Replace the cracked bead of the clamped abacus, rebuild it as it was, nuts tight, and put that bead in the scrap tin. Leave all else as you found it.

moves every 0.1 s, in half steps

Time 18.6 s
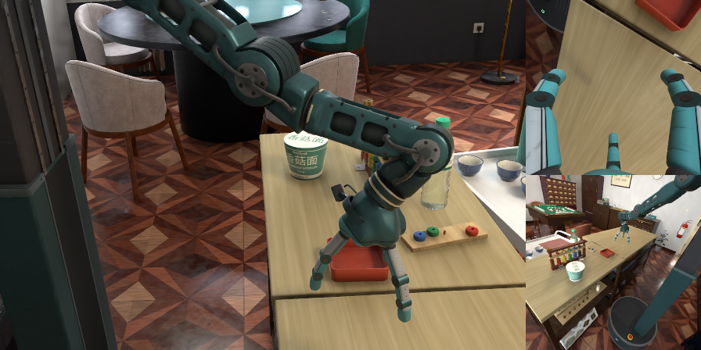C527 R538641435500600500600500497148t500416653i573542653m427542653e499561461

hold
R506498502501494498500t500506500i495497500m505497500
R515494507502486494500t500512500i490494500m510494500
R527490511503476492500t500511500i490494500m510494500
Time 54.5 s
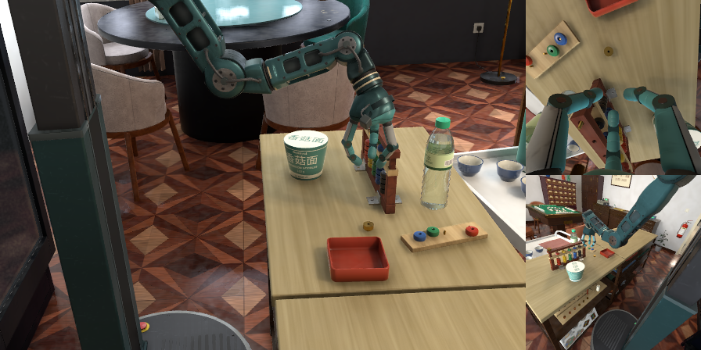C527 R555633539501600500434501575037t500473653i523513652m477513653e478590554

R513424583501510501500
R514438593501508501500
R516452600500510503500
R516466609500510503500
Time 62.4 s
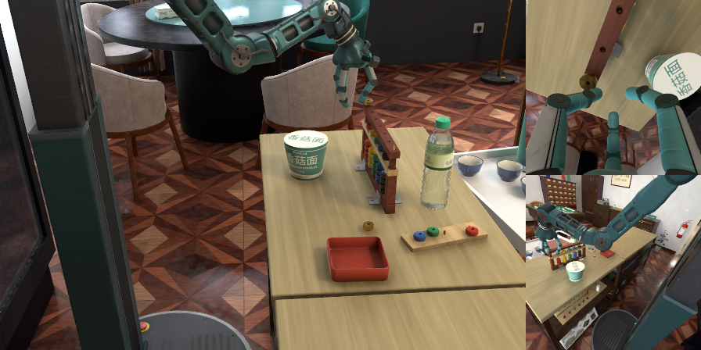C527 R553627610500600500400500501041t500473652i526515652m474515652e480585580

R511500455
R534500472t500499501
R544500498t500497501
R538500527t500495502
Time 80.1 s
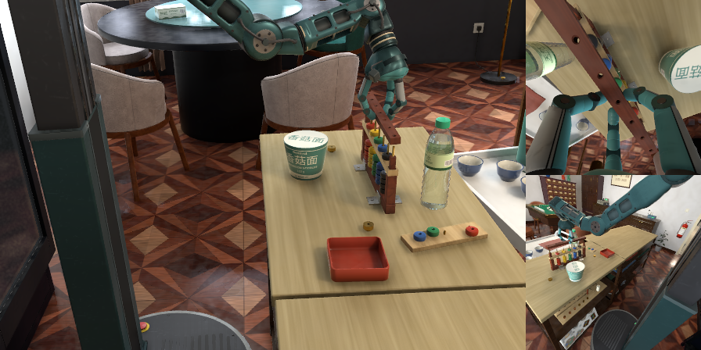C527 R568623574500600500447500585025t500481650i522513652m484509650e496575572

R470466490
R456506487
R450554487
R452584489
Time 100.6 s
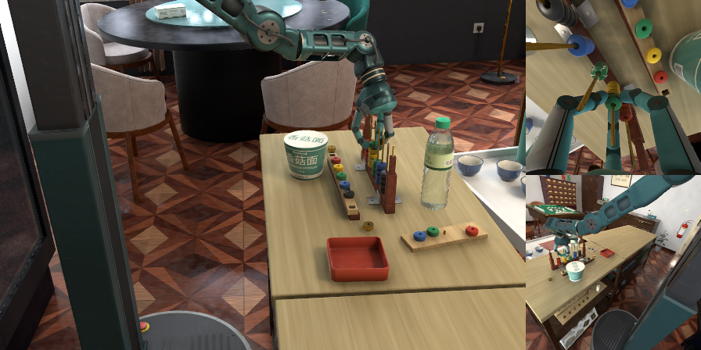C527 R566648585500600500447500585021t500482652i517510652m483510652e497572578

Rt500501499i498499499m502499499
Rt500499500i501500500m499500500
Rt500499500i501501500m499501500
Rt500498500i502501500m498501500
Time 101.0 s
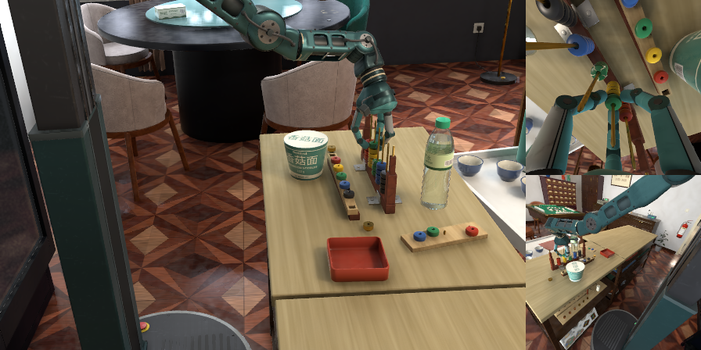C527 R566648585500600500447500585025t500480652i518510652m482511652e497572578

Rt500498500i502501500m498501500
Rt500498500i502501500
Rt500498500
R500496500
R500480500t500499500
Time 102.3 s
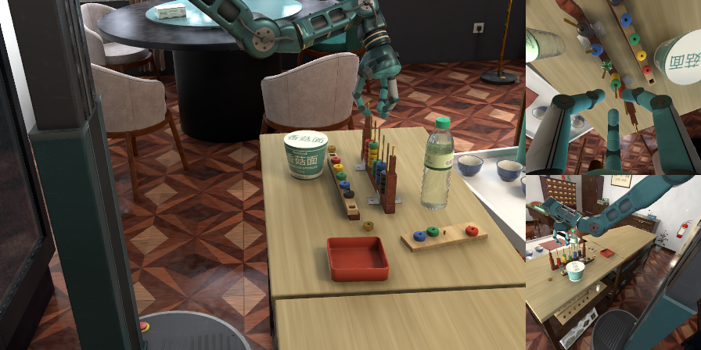C527 R566625581500600500447500585030t500477652i520512652m479512653e494575575

R503514446
R503534466
R500552489
R500562500
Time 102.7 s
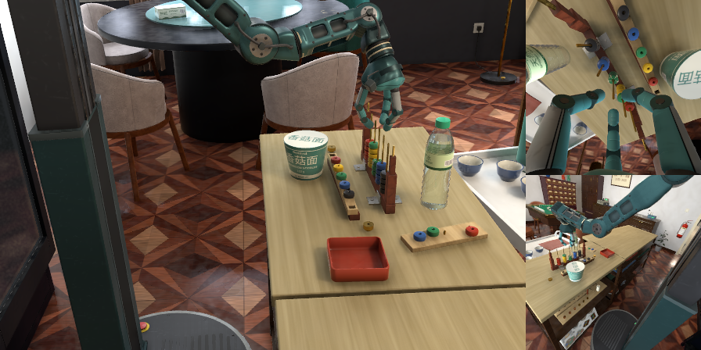C527 R566631574500600500447500585030t500477652i520512652m479512653e494577571

R501564501
R501562501
R500558500
R500556500
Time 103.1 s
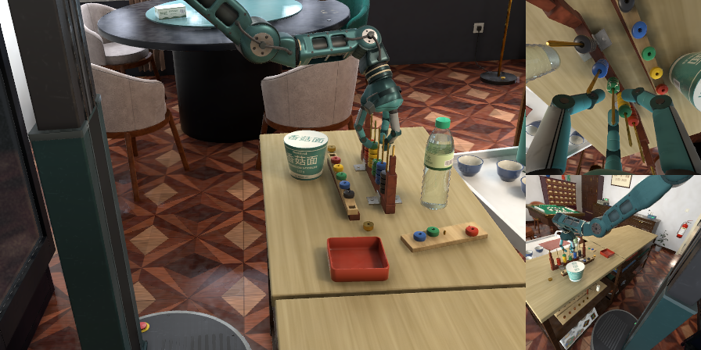C527 R566644574499600500447500585030t500477652i520512652m479512653e494576571

R500554500
R500548500
R500538500
R500522500
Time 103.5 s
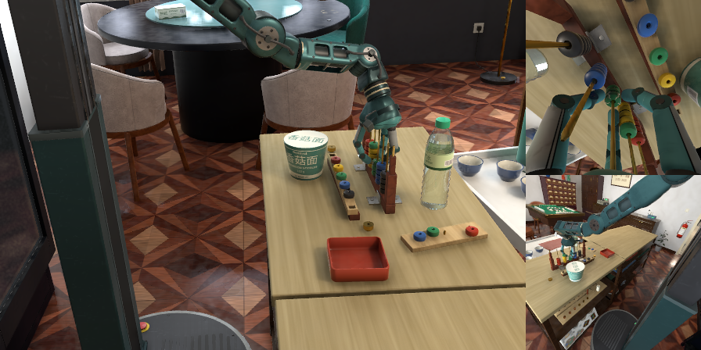C527 R566654574499600500447500585030t500477652i520512652m479512653e498573572

hold
R500502500
hold
hold
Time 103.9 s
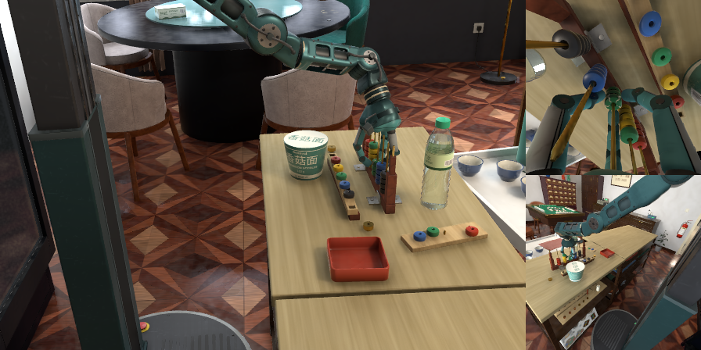C527 R566655574500600500447500585030t500477652i520512652m479512653e498572572

Rt500503500i498499500m503499500
Rt500505500i496498500m504497500
Rt500505500
Rt500505500i496498500m505497500
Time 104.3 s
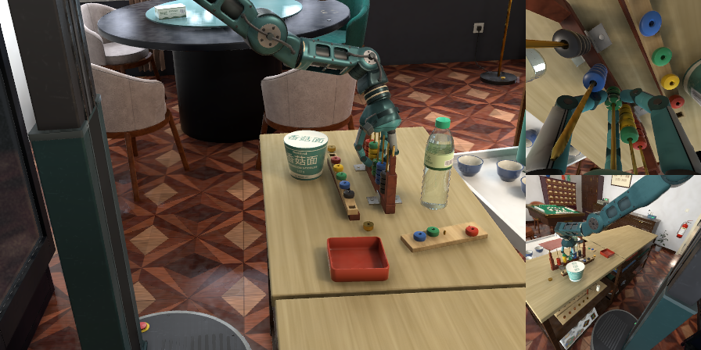C527 R566655574500600500447500585023t500481653i518510653m482510653e498572572

Rt500502499i498499499m503499499
Rt500504498i494496497m507496497
Rt500505497i493496496m507496496
hold
hold
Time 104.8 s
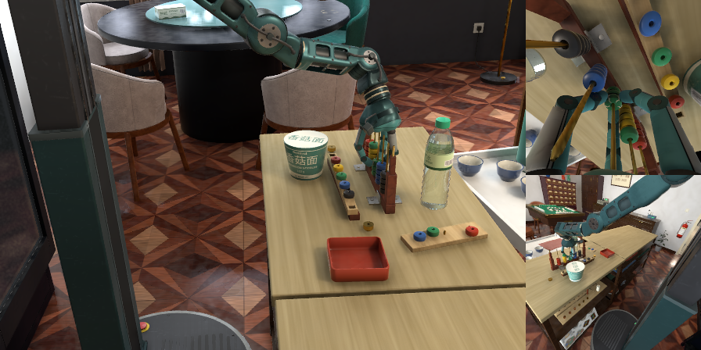C527 R566655574500600500447500585021t500481652i517510652m483510652e498572572

hold
R500476500
R500450500
R500434500
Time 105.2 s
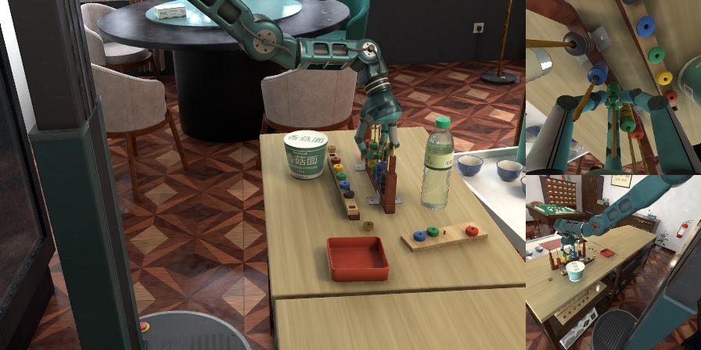C527 R566649574500600500447500585021t500481652i517510652m483510652e496575572

R500430500
R500426500
R500426500
R500428500
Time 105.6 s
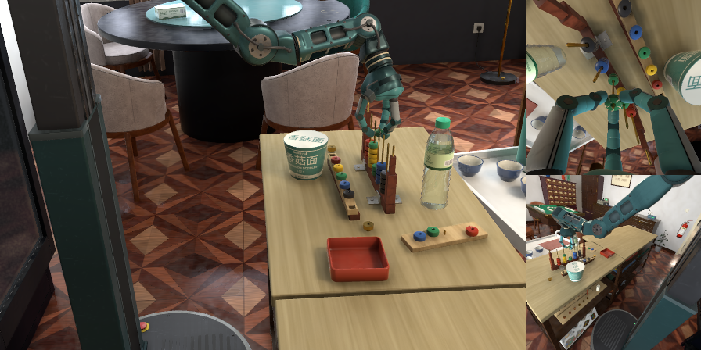C527 R566633574500600500447500585021t500481652i517510652m483510652e493578571

R499432496
R491450472500504500500
R483472441500510500500
R473492414499516501500
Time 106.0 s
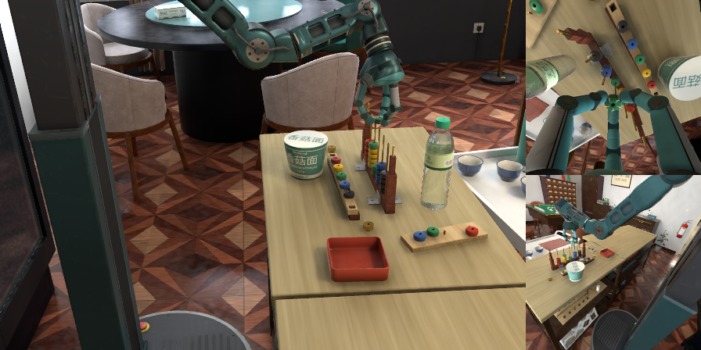C527 R564625566500600500451500587021t500481652i517510652m483510652e492579568

R470502400499518501500
R470512394500516500500
R469522395500514500500
R469532398500516500500
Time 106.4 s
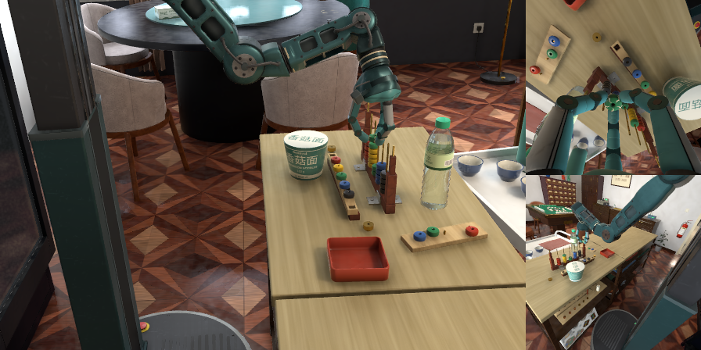C527 R557628544500600500461500592021t500481652i517510652m483510652e487584559

R471538401500520500500
R470542402499520501500
R471544404499518501500
R471546404499518499500
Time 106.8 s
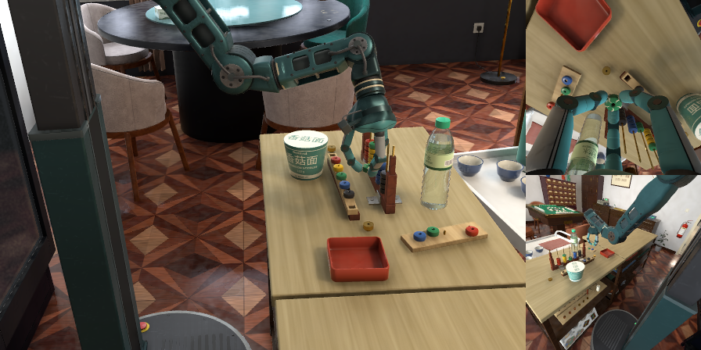C527 R551637524500600500474499597021t500481652i517510652m483510652e483587550

R471546404499518499500
R471546404500518500500
R471548404500520500500
R473548405497520500500
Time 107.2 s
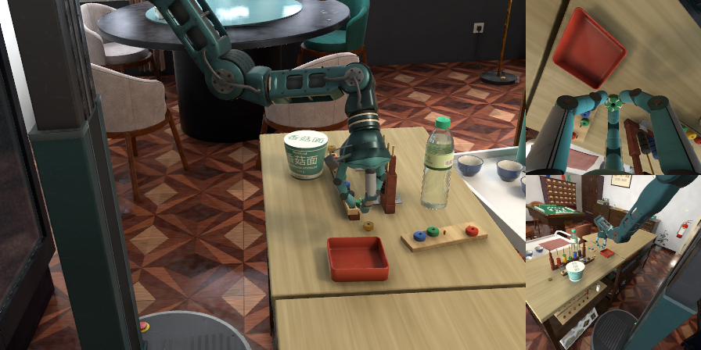C527 R545647504500600501488499599021t500481652i517510652m483510652e481587542

R473548411497520500500
R477542429
R484534451500506500500
R494520475
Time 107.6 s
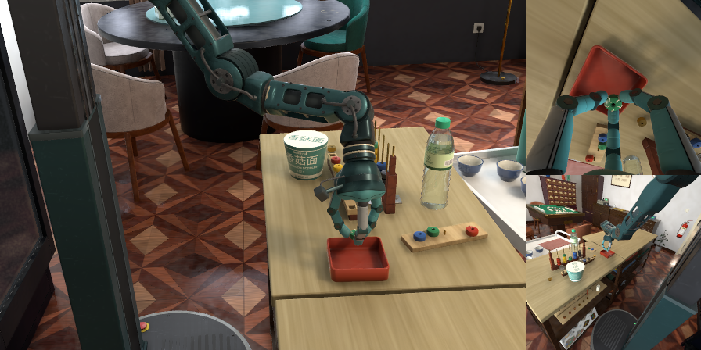C527 R541655490500600501496499600021t500481652i517510652m483510652e482585535

hold
hold
hold
hold
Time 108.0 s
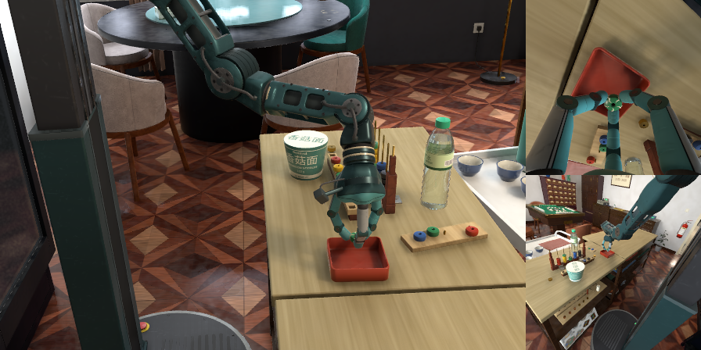C527 R541655490500600500496500600021t500481652i517510652m483510652e482585535

hold
R500516500
R501532501
R501540501
